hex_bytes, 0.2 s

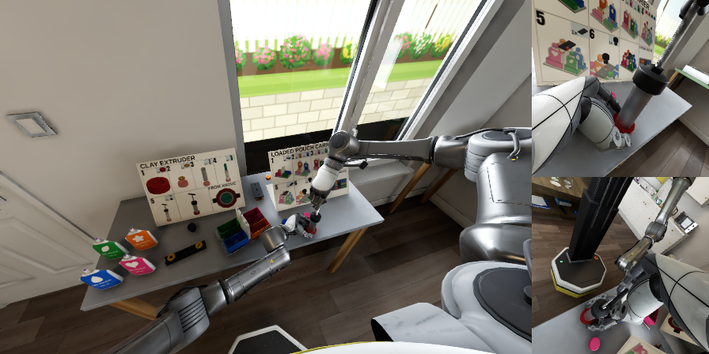R 205 539 416, 1 100 0, -65 1 -76, 15, tips 15 28 134, 17 72 135, 7 47 77, -11 44 68. L 202 725 420, 82 57 -3, -4 0 -100, 26, tips 13 -19 134, 17 -75 136, 7 -48 68, -11 -47 60. Camera 742, 0 69 72, 100 0 0

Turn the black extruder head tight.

7F78018017EB7F0847E08800800800803817803800800800800800800800800800800800800E43800800800800800800800800800800800800
